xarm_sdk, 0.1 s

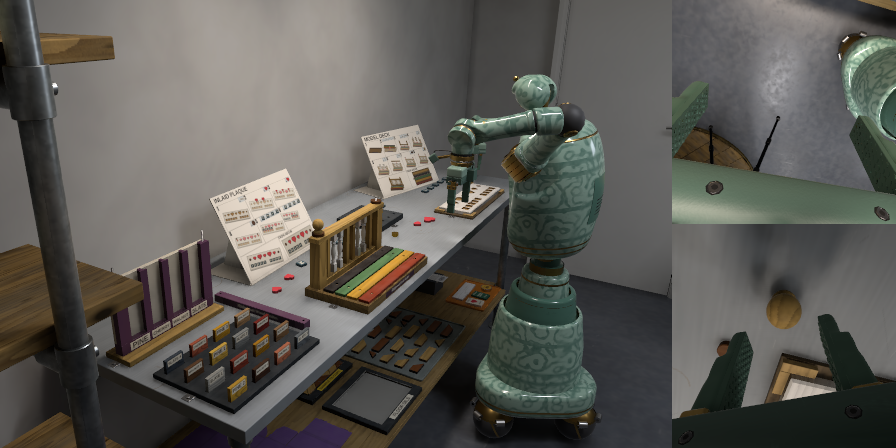R 511 -566 84, 0 -1 -100, -87 -50 1, 52. L 176 564 275, 0 1 -100, 0 -100 -1, 110. Base. Camera -392 2202 839, 49 -80 -35, -85 -52 0
right.set_servo_cartesian([510.7, -566.4, 83.8, 179.6, -0.3, -60.3])
right.set_gripper_position(400)
left.set_servo_cartesian([175.5, 563.5, 274.7, -179.6, 0.0, 0.1])
left.set_gripper_position(850)
base.move(0.0, 0.0, 0.0)

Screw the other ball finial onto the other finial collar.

right.set_servo_cartesian([510.4, -567.1, 78.8, 179.6, -0.4, -60.3])
left.set_servo_cartesian([175.4, 563.4, 274.8, -179.6, 0.0, 0.1])
base.move(0.0, -0.1, 0.0)
